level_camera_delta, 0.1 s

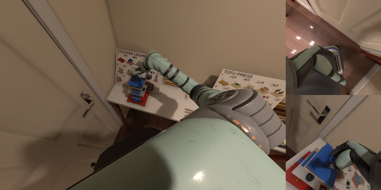R -40 488 431, 1 100 1, -96 1 29, 14, tips 13 26 104, 18 52 105, 3 53 105. L -261 945 -19, 34 51 79, 25 -86 44, 81, tips 13 10 103, 18 -89 104, 3 -90 105. Base. Head -29 57. Camera 1563, 0 84 54, 100 0 0

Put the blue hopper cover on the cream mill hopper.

R500500500500500500486t500512497i499494498m501493498 Lt500500500 B500500500
